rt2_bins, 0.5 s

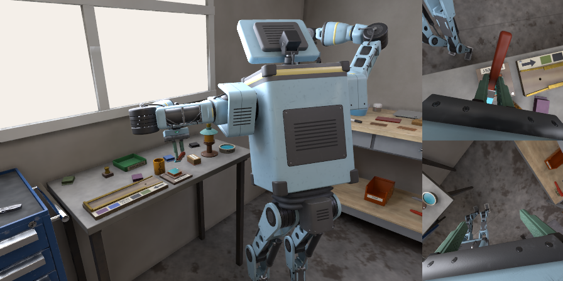R 398 -312 416, 0 0 -100, 0 -100 0, 110. L 209 446 112, -41 -4 -91, -9 100 0, 17. Base. Camera -920 588 584, 91 -24 -34, -26 -97 -3

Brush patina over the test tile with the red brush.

0 128 128 128 128 128 128 0 163 126 123 129 114 59 237 128 128 128
